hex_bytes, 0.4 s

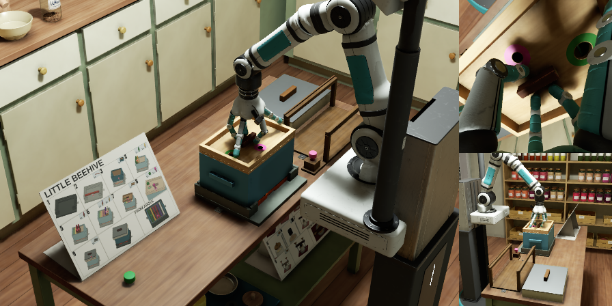R 62 1298 1898, 2 100 -1, -79 2 62, 43, tips 0 -28 146, 111 -36 131, 17 24 147, -18 24 147, -113 -37 129. Base. Camera 1488, 0 58 81, 100 0 0

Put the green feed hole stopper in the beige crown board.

8177F1703800800800BE2800800800800800800800800800800800800800800800800800800
